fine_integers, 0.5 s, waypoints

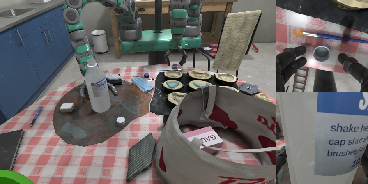R 741 -353 83, 94 34 -6, 34 -93 13, 114, tips 0 -66 145, 12 65 146, -12 65 147. L 403 41 35, 0 0 -100, 0 -100 0, 56, tips 0 37 145, 12 -36 146, -12 -36 147. Camera 1321 -197 515, -81 1 -59, 5 100 -5
74063,-35270,8279,-21253,-5153,-20483,11378,0,-6588,14530,1152,6535,14647,-1152,6466,14666,40275,4119,3533,-31394,6,-54,5589,0,3733,14543,1151,-3561,14639,-1152,-3571,14687

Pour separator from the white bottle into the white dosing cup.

67111,-37794,10651,-22554,-4557,-18610,12583,0,-7252,14523,1151,7057,14642,-1151,7137,14656,40356,4098,11085,-31386,5,-24,6825,0,4291,14543,1151,-4271,14640,-1151,-4181,14688
